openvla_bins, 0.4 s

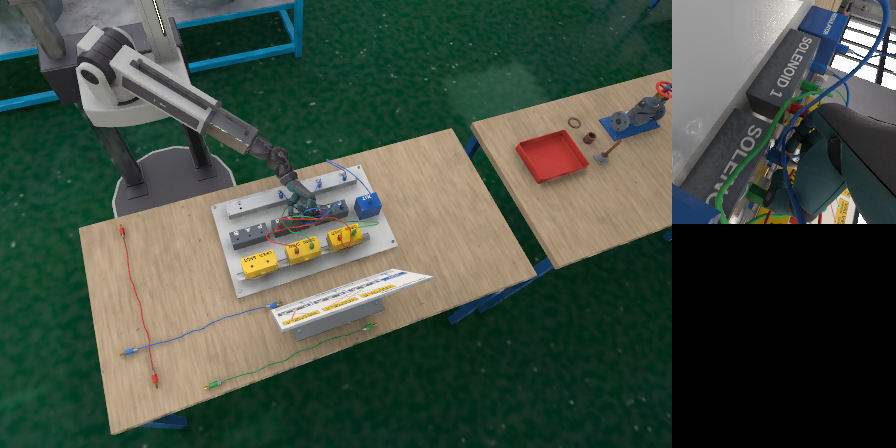R -119 -16 1552, -12 99 -3, 99 12 10, 7, tips 17 28 105, 18 66 105, 6 34 82, -8 30 73, -18 31 65. Base. Camera 2276, 9 -43 -90

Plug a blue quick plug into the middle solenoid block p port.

129 120 128 128 128 128 28 129 129 127 128 129 128 128 129 130 128 129 130 128 129 132 128 128 128
